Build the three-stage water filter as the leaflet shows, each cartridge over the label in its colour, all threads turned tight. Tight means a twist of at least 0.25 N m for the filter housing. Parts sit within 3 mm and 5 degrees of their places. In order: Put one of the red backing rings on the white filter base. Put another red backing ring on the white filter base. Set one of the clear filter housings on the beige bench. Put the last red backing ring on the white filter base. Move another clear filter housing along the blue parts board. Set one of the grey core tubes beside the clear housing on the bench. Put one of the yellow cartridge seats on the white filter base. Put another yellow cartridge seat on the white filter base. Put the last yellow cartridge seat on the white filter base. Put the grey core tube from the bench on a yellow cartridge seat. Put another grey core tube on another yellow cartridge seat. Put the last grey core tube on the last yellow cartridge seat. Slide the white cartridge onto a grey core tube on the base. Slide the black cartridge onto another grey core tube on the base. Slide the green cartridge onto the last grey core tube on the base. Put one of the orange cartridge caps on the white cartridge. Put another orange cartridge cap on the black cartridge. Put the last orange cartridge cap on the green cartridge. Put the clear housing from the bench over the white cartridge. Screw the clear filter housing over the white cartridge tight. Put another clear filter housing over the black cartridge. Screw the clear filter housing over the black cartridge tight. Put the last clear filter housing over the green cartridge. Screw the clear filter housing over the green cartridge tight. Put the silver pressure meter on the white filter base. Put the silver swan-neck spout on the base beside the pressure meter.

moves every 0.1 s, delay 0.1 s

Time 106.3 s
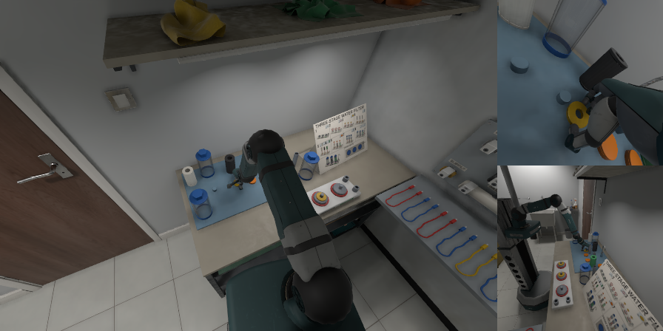C549 R487721409500600500469500595027t516518608i516575609m506544575e513590344 E490549

Rt499499502i500501501m500499498
Rt499502502i500498500m500500497
Rm500500497
Rt500504500m500500497
Rm500500497
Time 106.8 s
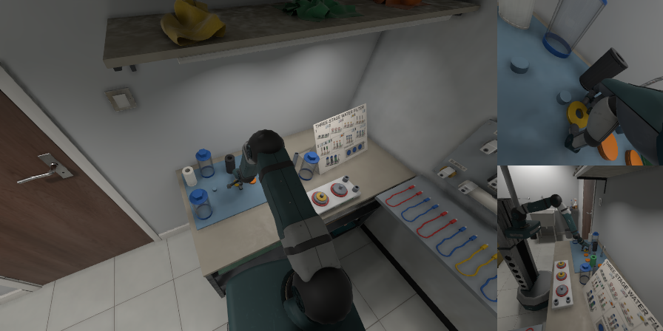C549 R487720409500600500469500595028t516517610i516576609m506544572e512590344 E490549

Rm500500497
Rm500500497
R500492500m500500497
R500474500m500500497
R500456500t500503499m500500497
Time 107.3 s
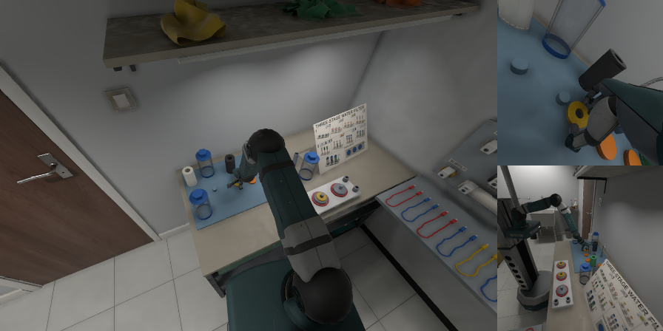C549 R487716409500600500469500595027t516517610i516576609m506544567e513586342 E490549

R500447499m500500497
R500444500
R501444501m500501498
R512451500500502500500
R529464500500505500500
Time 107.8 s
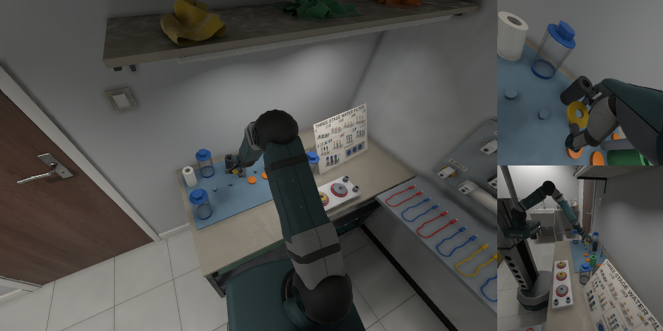C549 R489688409500600501470499595028t516518609i516576609m506544563e517565332 E490549

R545479500499508500500
R553490499499510500500
R556496498500510500500
R558498498500511500500
R559499498500511500500
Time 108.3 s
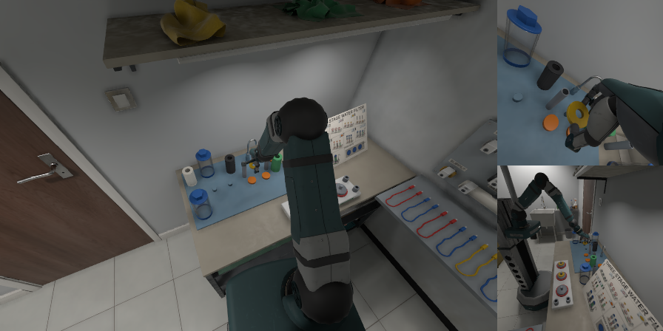C549 R515682408500600500487500599028t516518609i516576609m506545563e530558329 E490549

R559499497500511499500
R558498496500511499500
R558497496500511500500
R559498495499512500500
R559499495499512500500
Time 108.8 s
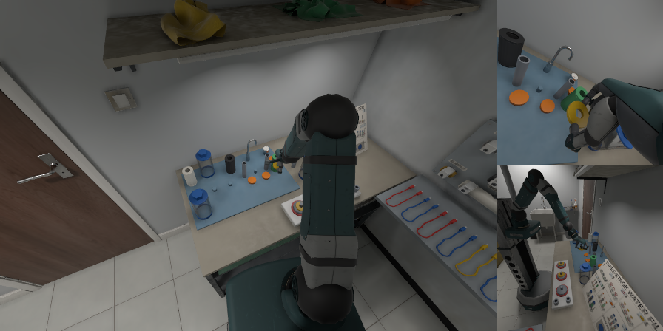C549 R544681406500600500508500600028t515518609i516576609m506545563e542556327 E490549

R559499494500511499500
R559498493500511499500
R559498492500512500500
R558498491500512500500
R558501491500511499500
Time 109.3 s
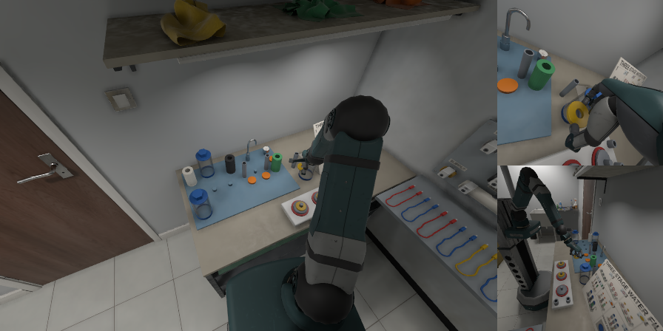C549 R574680402499600500529500596028t515518609i516576609m506545563e555556324 E490549

R557505490500511499500
R556512489500511500500
R554519490500510500500
R552525489500509499500
R551527489500509499500
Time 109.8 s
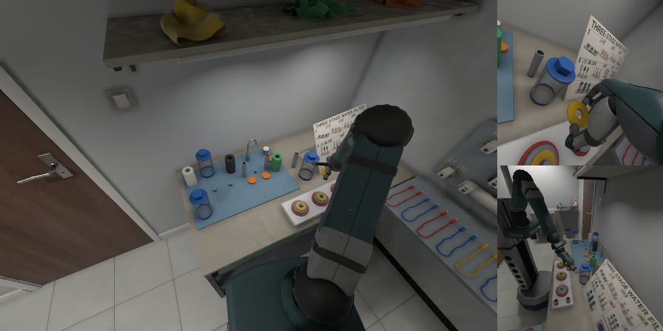C549 R602688397500600500546500589028t515518609i516576609m506545563e569562326 E490549

R547526489500509500500
R543526490500508500500
R534523492501506499500
R521518494501504499500
R510511496
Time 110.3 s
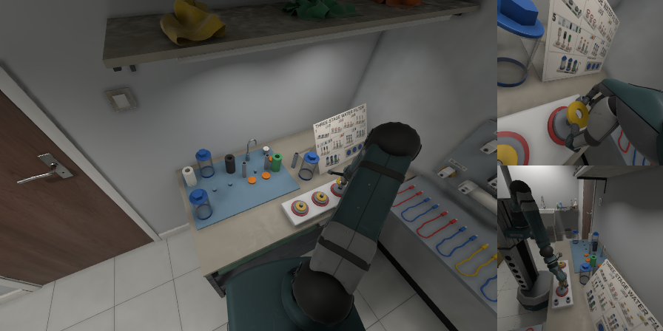C549 R620700393500600500557500582028t516518609i516576609m506545563e580574328 E490549

R504504498
hold
hold
hold
R500500500
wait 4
R500504500
R500507500
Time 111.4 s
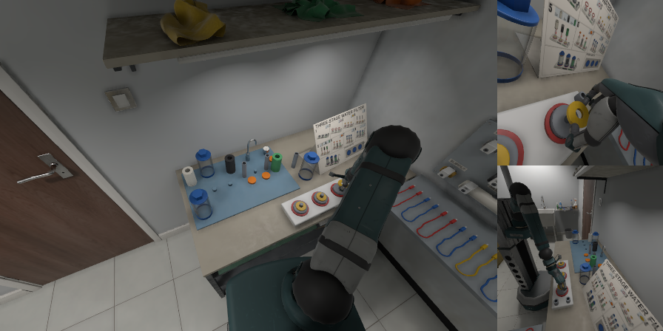C549 R622701392500600500557500582028t516518609i516576609m506545563e581575328 E490549

R500509500
R500510500
R500513500t501503499
R500516500
R500513500i500497499
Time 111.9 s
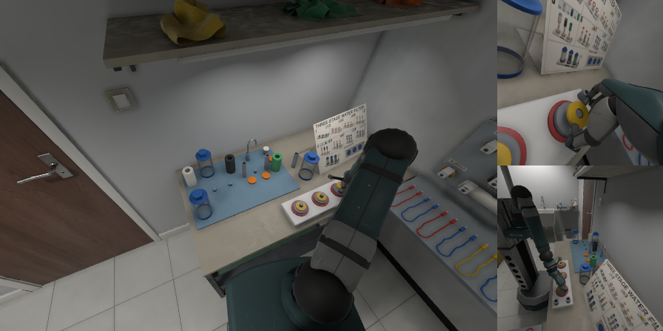C549 R622707392500600500557500582028t516518609i516576609m506545563e583580330 E490549

R500508500
R500503500
R500501500
hold
hold
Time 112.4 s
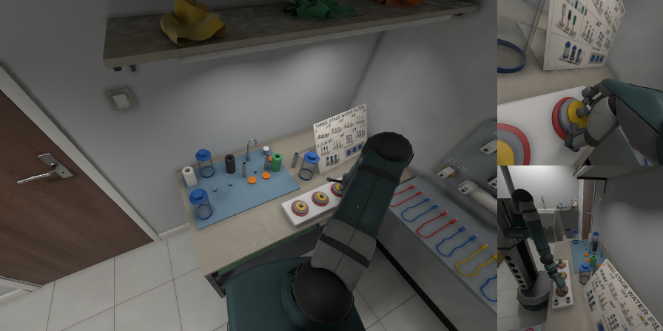C549 R622711392500600500557500582028t516518609i516576609m506545563e583582331 E490549

Ri500498499
Rt500501500i500499500
Rt500499502i500501502
Rt500498503i500501504
Ri500501503
Rt500499502
Rt499499501
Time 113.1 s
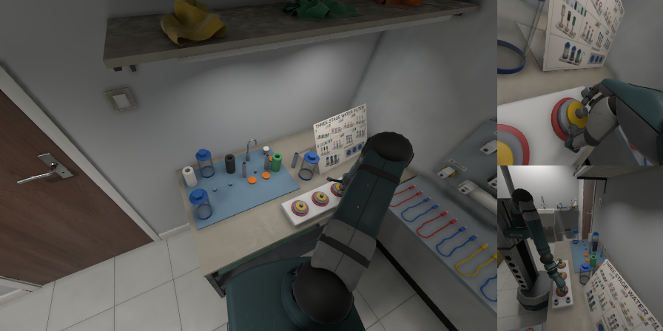C549 R622710393500600501557499582030t516516611i516577612m506545563e583581331 E490549

hold
Rt499499501
hold
Ri499502501
R500501500
R500490500
R500480500t500499501
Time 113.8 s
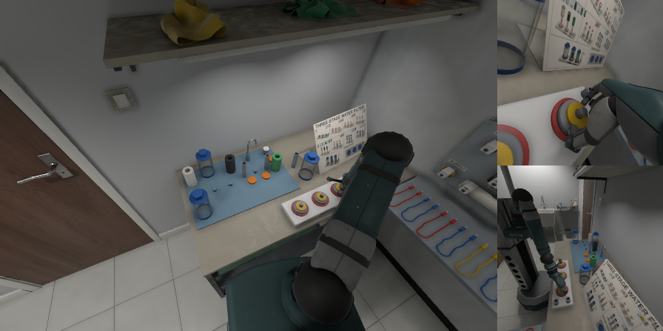C549 R622709392500600500557500582031t515516612i515578613m506545563e582580330 E490549

R500478500t500499500i500501500m500499504
R500484499t500498500i500502500m500500506
R500492500t500497500m500500506
Ri500502500m500500506
Rm500499505
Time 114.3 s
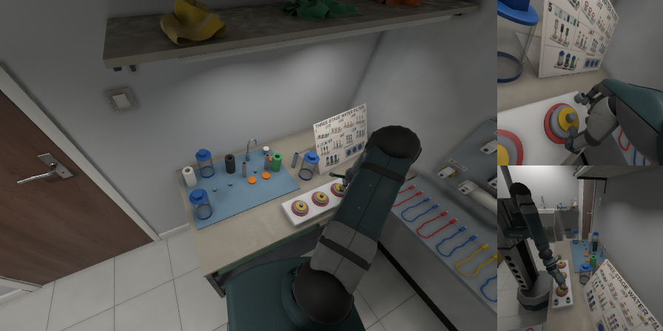C549 R622702392500600500557500582035t515513612i515580613m506544570e581575328 E490549

Rm500499504
Ri500501500
Rt500498502i501504503m500500505
Rt502491508i503511510m499502521
Rt499483511i505519511m499522542
Rt496481509i505519507m500555546
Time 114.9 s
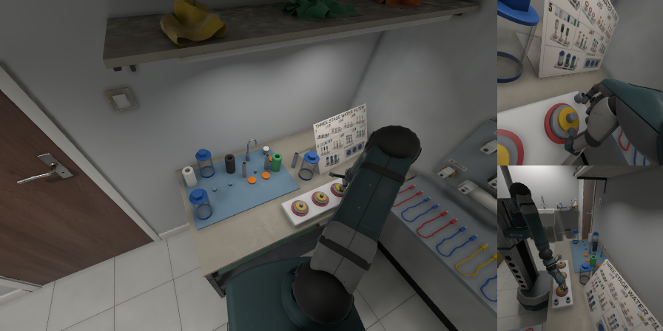C549 R622702392500600500557500582044t516507617i516589620m506543586e581575328 E490549

Rt499485504i506510503m501555531
Rt502491500m501538512
Rt502496499i503502500m501520500
hold
R498498501t499506501i501494501m500495499
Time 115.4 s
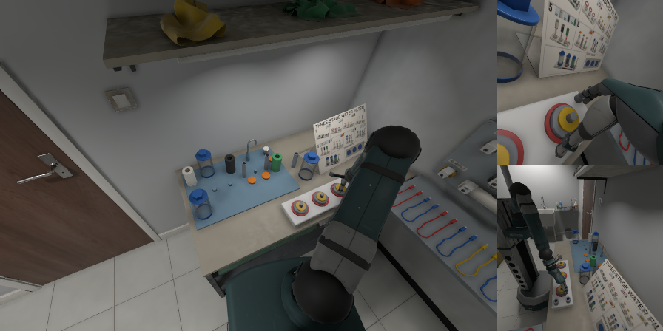C549 R622702392500600500557500582096t516488623i523605625m506602626e581575328 E490549

R491488509500498500500t500516501i500488501m500489500
R482476519500495500500t500516501i500488500m500488500
R475467526500493500500t500513500i500494499m500488500
R471464528499493500500t500512500i500493499m500488500
R470463529500493500500t500513500i500489500m500488500
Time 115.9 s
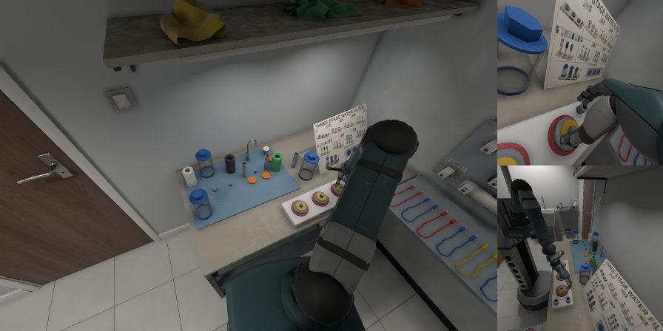C549 R614691400500600500551500586070t515505624i524592626m506589625e574568328 E490549

R470463529500493500500t500513500i500489500m500488500
R469463529500493500500i500489500m500495500
R469463529500493500500t500502500i500495500m500495500
R468463529500493500500t500502500i500495500m500497500
R467465530500493500500t500499500i500499500m500498500
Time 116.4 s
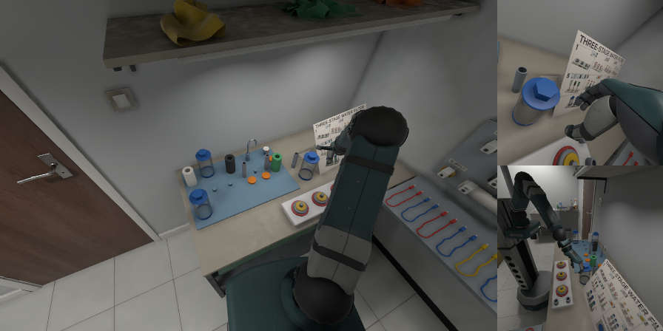C549 R598672416500600500539500592044t515518624i523578626m506577625e563561327 E490549

R465471531500493500500t500505499i500497499m500497499
R462481533500492500500t500501500i500498500m500499500
R462500533500493500500t500505499i500497499m500497499
R463518531500493500500t500501500i500499500m500499500
R468534526500494500500t500499500m500501500
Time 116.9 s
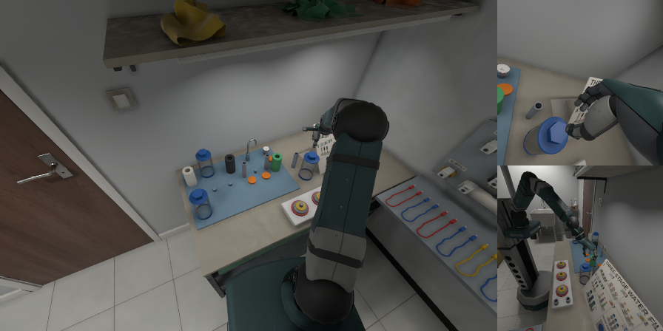C549 R580663432500600500527500596037t515522624i523574625m506573625e556565333 E490549

R474542521500495500500m500501501
R482545514501497500500
R488542509
R493531505501499500500
R496520502
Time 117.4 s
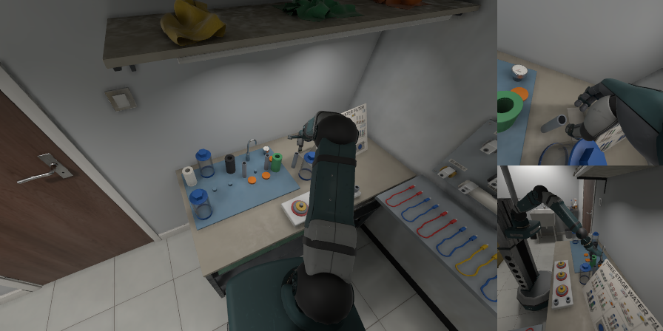C549 R570684441500600500520500598039t515520624i523574625m506574626e554580342 E490549

R499509500
R500503500
hold
hold
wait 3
R500503499
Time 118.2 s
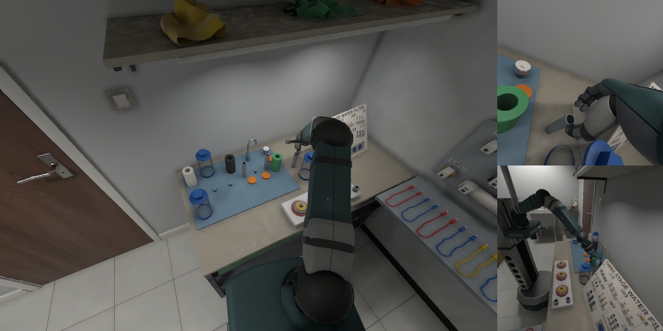C549 R569688441500600500520500598039t515520624i523574625m506574626e554582343 E490549

R500508499
R500512499
R500514500
R500514500
R500512500
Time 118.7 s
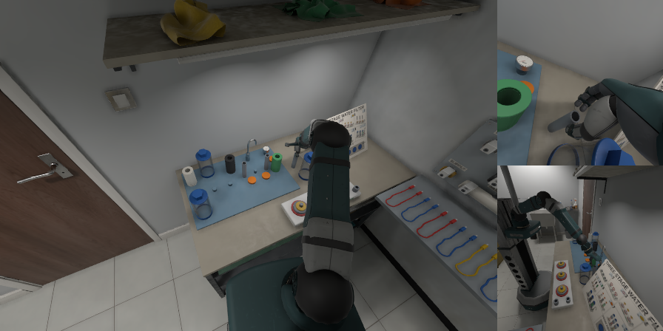C549 R569694441500600500520500598039t515520624i523574625m506574626e554585345 E490549

R500509500
R500506500
hold
hold
hold
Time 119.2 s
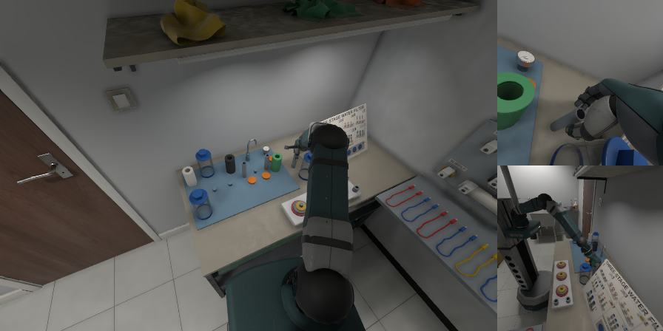C549 R569697441500600500520500598039t515520624i523574625m506574626e554587346 E490549

Rt500504500i500496500m500494499
hold
Rt500504500i500496500
Rt500503500i500496500m500496500
Rt500503500i500496500m500496500
Rt500503500i500496500
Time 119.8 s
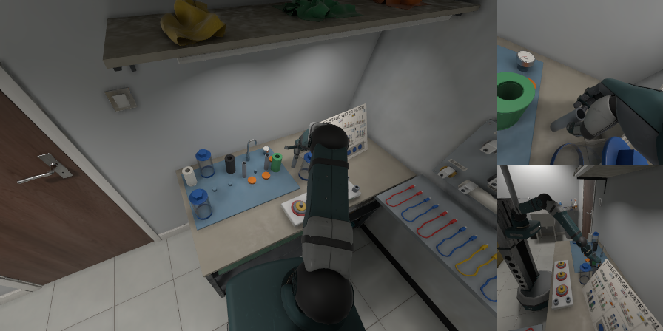C549 R569697441500600500520500598027t516525624i523568625m506566625e554587345 E490549

Rt500503500i500496500m500496500
Rt500503500i500496500m500496500
Rt499503500i500496500m500496500
Rt499499500i500496500m500496500
Ri500496500m500501500
